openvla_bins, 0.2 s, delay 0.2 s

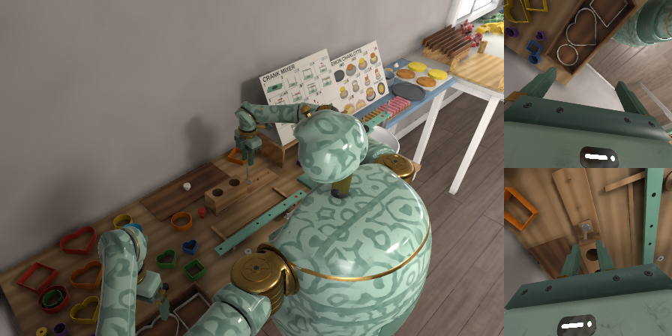R -16 -32 1530, 0 76 65, 61 51 -60, 29. L -253 317 901, 0 77 64, 95 19 -23, 110. Base. Camera 1943, 0 -76 -65

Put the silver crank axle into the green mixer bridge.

128 130 131 128 128 128 68 128 128 128 128 128 128 255 128 128 128
